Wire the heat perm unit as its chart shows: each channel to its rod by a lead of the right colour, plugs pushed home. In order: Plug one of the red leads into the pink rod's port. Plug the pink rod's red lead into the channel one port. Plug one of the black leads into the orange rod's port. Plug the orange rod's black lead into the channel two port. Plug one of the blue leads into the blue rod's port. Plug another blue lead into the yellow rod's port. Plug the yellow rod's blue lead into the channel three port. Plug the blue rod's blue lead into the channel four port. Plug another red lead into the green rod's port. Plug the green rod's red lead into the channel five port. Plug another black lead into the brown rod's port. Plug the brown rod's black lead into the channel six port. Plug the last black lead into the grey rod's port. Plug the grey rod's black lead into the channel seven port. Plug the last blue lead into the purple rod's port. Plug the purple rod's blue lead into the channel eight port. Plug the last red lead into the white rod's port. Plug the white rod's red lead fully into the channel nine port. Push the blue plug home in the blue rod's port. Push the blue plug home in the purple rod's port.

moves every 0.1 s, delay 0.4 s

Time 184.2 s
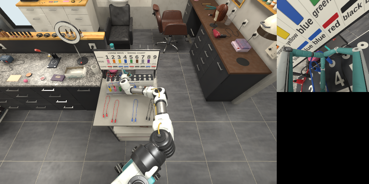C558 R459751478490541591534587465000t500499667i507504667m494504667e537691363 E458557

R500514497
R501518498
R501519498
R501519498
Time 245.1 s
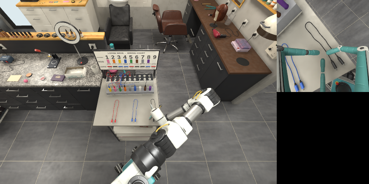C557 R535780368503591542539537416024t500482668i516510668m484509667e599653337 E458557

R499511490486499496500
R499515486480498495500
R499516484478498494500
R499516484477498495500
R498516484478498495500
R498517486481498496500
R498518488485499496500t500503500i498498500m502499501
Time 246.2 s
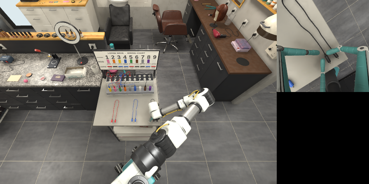C557 R535790358511599506544500410024t500482668i516510668m484509667e596659340 E458557

R500501498500500502500t500505500i499500500
R500501498500500503500t500504501i501501500m499500500
R501501498500500504500t500504501
R501500498500500504500t500504501m498502500
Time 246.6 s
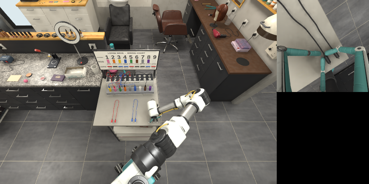C558 R535795356514599496545490411013t500489667i512506668m488507668e593664343 E458557

R501500498500500503500t500504501
Rt500504501
Rt500500499i498498499m502499499
Rt500502498i495496497m506497497
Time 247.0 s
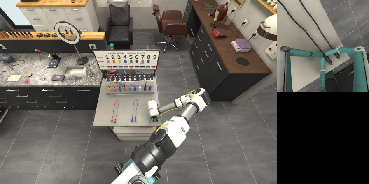C558 R535796356511599496545491411007t500495667i511507668m490505668e594663342 E458557

Rt500504497i492495496m508495496
Rt500506497i492495496m507496496
hold
R500500498t500504498i494496497m505497498
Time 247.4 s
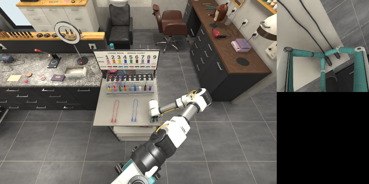C557 R535796356508600495545492411005t500499667i511507668m489506668e594661342 E458557

R501500497t500502499i496497499m502498499
Ri497498499m502499499
Rm503498499
R500501498t500504498i495497498m504498498
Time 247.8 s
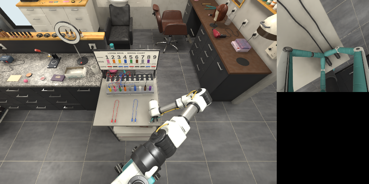C558 R535796356508600495545492411000t500499666i509506666m493504666e594662342 E458557

hold
Rt500505498i494496497m505497497
Rt500505497i493496496m506497496
R500494499t500509495i489493494m510494494
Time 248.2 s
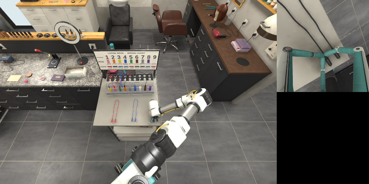C557 R535796356508600496545492411001t500499666i509506667m492504667e594661342 E458557

R499481499t500512491i484490490m514492490
R493470507504500500500m514491490
R484465517509500500500t500509495i489493494m510494494
R475466529513500500500t500505498i493496497m506497498
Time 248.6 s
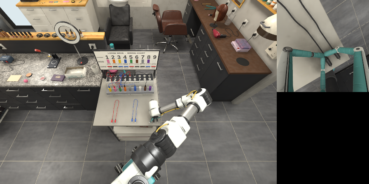C557 R535796356508600496545492411000t500499666i509506666m493504666e594661342 E458557

R468468537516501500500
R465469541518501500500i492495495m506496497
R463469542519500500500
R464468542519500500500
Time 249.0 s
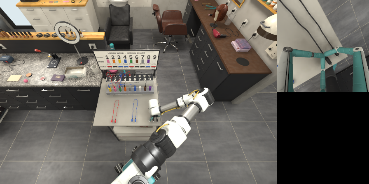C557 R533789358508600499545496411000t500500665i509505667m493504665e596658340 E458557

R464469542519500499500
R464469543519501500500
R464470542520501500500
R463470542521501500500
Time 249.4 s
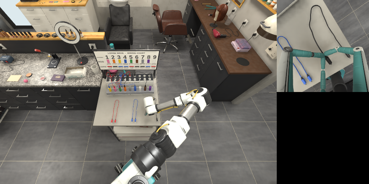C558 R522778373508598519545513412000t500500666i510505668m493505666e593661343 E458557

R464472542523500500500
R465475542524500500500t500506497i491495494m507495496e474523514
R467478541525500500500
R468480539525500500500t500508496i489494493m509494495
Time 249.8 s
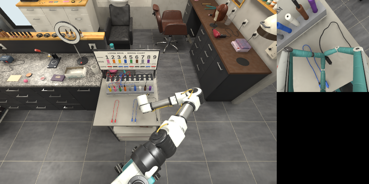C558 R510767389509592539544532416000t500500666i510505668m493504666e587668347 E458557

R469481537525500500500t500506496i491495494m507495496
R471483536524500500500t500507496i489493493m509494495
R471483536524500500500t500506496i490494494m508495496
R473485539524500501500m507495496
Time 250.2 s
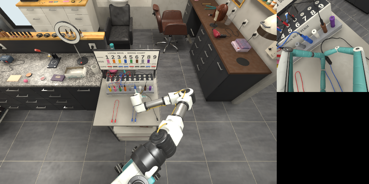C558 R498758406509578562544553427000t500500666i510505668m493504666e578676352 E458557

R476489543524500501500t500508496i489493493m509494495
R481494545521500500500t500509494i487492491m511493493
R486500542517499500500t500510493i486491490m512492492
R487503533511499500500t500511492i484490489m514492491
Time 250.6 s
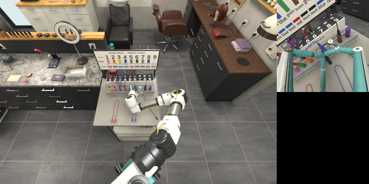C558 R488751421509558581544571445000t500500666i509506668m493504666e568685355 E458557

R485505519t500513491i483490488m515491490
R485504508t500511493i485491490m513492492
R489501502t500507496i490494494m508495496
R495499499501500500500t500505497i492495495m506496497
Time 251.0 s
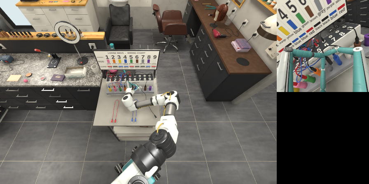C558 R481747437510536593544582464000t500501666i509506668m494504666e559692357 E458557

hold
R500499498
hold
hold
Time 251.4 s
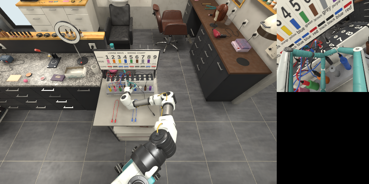C558 R476749442509531594544584468000t500501666i509506668m494505666e553695357 E458557

hold
hold
hold
R499500497
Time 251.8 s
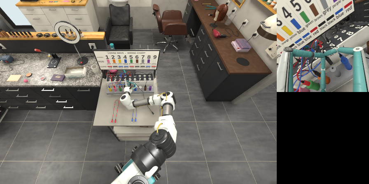C558 R476749442509531595544584468000t500500666i509506668m493505666e553696357 E458557

R497502496
R496504495
R496504495
R497504497
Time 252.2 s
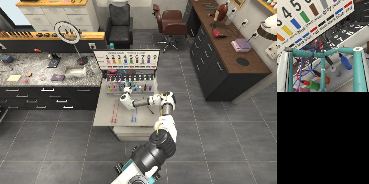C558 R476749442509531595544584468000t500500666i509506668m493505666e553696357 E458557

R498504499
R498505502
R498506503e497499501
R498506503
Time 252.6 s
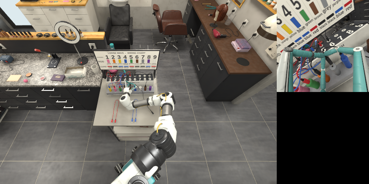C558 R475750441509531595544584468000t500500666i509506668m493505666e552697357 E458557

R498505502
R499504498500500501500t500505497
R500502495500500502500t500506497
R501501492500501503500t500507496i490494494m507495496
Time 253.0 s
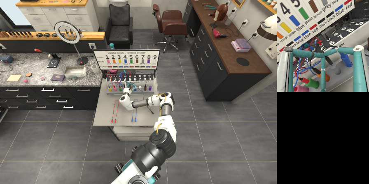C558 R475752442509531595544584468000t500500666i509506668m493505666e551698357 E458557

R501500491500501504500t500506497i492495495m506496497
R501501490500501504500t500504498i494497496m503497498
R501502491501501503500
R500505493501501502500t500504498
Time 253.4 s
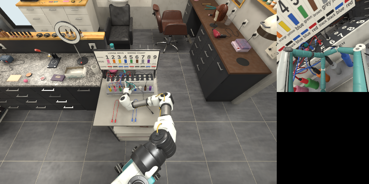C558 R474754443509531595543585469000t500500666i510505668m494505666e550698357 E458557

R500508496m504498498
R500512497
R501515498t500506497i493498496m505498497
R501515497t500507497i492499496m506497497
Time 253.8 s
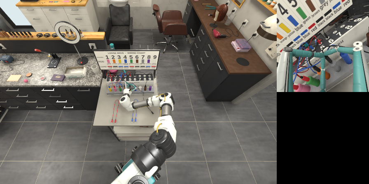C557 R474754440509531595539587468000t500499667i510504668m493504667e551698357 E458557

R501514497t500509496i490499495
R501513496t500511494i489498494m507497496
R501508496
R501504497t500512493i485498493m509498496
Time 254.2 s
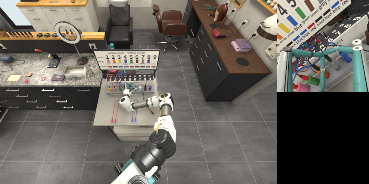C557 R474755441509530595537587469002t500497668i511502668m493503667e550699357 E458557

R501500498
R501497500t500513492i483497492m510497495
R500495500
R500495500t500513492i482495491m511495494
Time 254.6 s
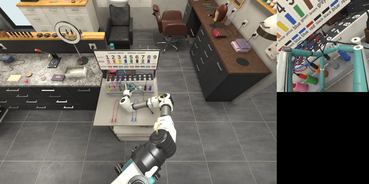C557 R475758440509530595537587468004t500496669i514501668m493501666e550700357 E458557

Rt500513491i481494490m512495493
hold
Rt500513490i480492489m514494492
hold
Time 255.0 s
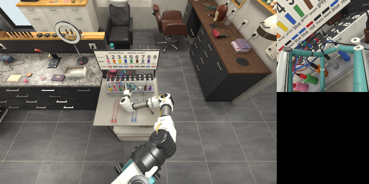C557 R475757440509531595538587468004t500497668i514503668m493502666e550700357 E458557

Rt500514490i479491488m515493491
Rt500515489i478490487m515492490
hold
R500497498
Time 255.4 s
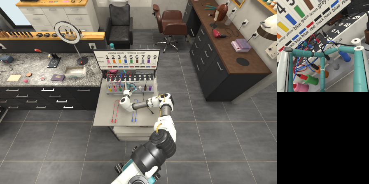C558 R475757439509531595538587468003t500499668i514505668m493503666e550700356 E458557

hold
R500497499
hold
hold
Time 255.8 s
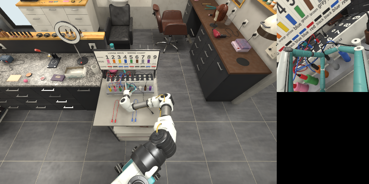C558 R475756439509531595538587468003t500499668i514505668m493503666e550700356 E458557

R497499498499499497500
R496502497499498493500
R496509497
R498516497500498496500
R500517498
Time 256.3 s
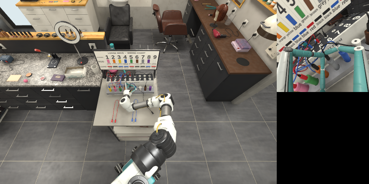C558 R475756439509531595538587468003t500499668i514505668m493503666e550700356 E458557

R500517498
hold
hold
R502510499
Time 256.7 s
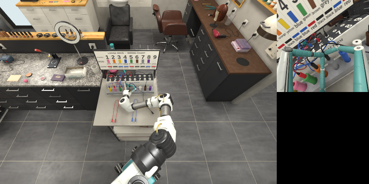C557 R473757440509530595543585469003t500498668i514503668m493502666e549700357 E458557

R502507499
R502504499
R502502498
R502502498
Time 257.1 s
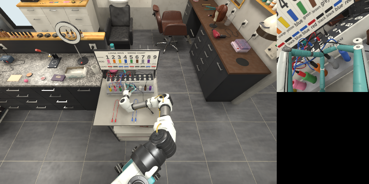C557 R473758441508530595544584469004t500497668i515500667m494501666e548701358 E458557

hold
hold
hold
R501499498
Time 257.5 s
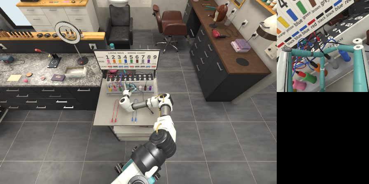C557 R474758441508531595544584468004t500497668i515501667m494502666e549700358 E458557

R502494498
R503487498
R503482498m515492491
R502480499
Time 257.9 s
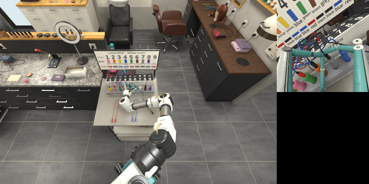C557 R474758440508531595544584469003t500498667i515501668m494502666e549700357 E458557

R501482498
R501488498
hold
Rt500513492
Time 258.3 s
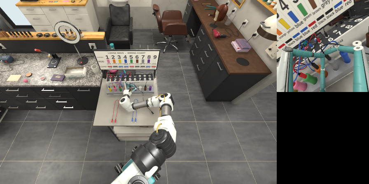C558 R474755439508531595544584469002t500500666i513503668m493503666e551699356 E458557

R500497499
hold
hold
Rt500512491
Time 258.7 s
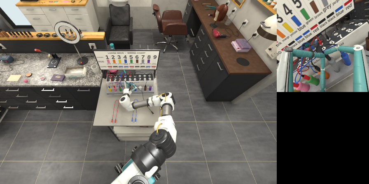C558 R474751439508531595544584469002t500501666i513504668m493503666e552697357 E458557

R500501498
R500504498
R500509497
R501512497
R501513497
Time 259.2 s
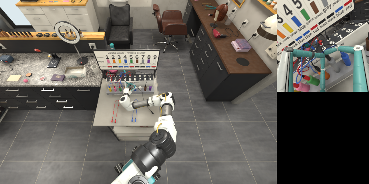C558 R474751439508531595544584469002t500501666i513504668m493503666e552697357 E458557

R501512497e497502500
R501509497
hold
hold
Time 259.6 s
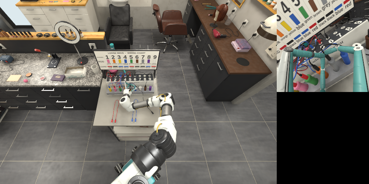C558 R475754439508531595544584469002t500501666i513504668m493503666e551698356 E458557

R501501498
hold
hold
R500501497
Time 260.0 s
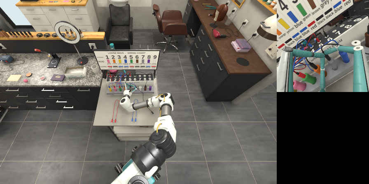C558 R475757439508530595544584469001t500500666i513504668m493503666e551699357 E458557

R500502496
R500508495
R501515496
R502518496
R503518497
hold
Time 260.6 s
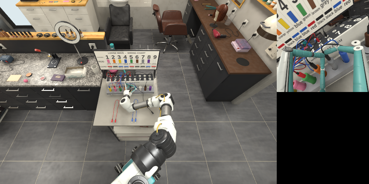C557 R475757439508531595544584469001t500500666i513503668m493503666e550699357 E458557

hold
R503513498
R503509498
R503507498499500499500
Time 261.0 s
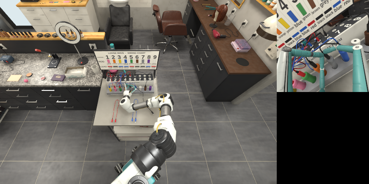C557 R474758440508530595544585470003t500497667i514499668m493500666e550700358 E458557

R503504498
hold
R502504498
hold
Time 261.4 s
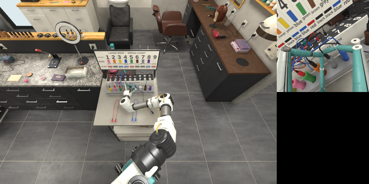C557 R475758441508530595544585469003t500496667i514499668m493500666e550700359 E458557

hold
R504502497501502506500
R505502497501504511500
R506509497501504511500
